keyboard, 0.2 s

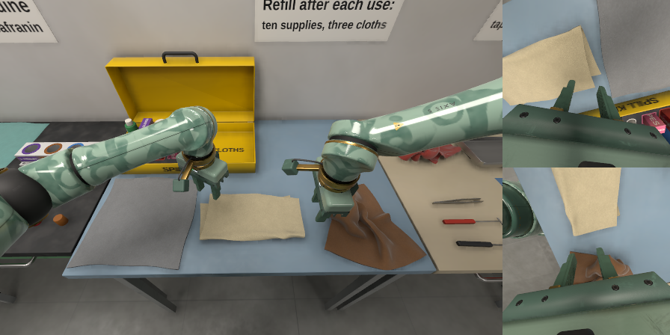R 156 443 266, 0 100 8, -1 -8 100, 38. L -112 474 337, -1 100 2, -86 -2 51, 42. Base. Head 0 49. Camera 565, 0 75 66, 100 0 0

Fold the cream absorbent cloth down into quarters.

L> d4 f4 w9 q7 z3
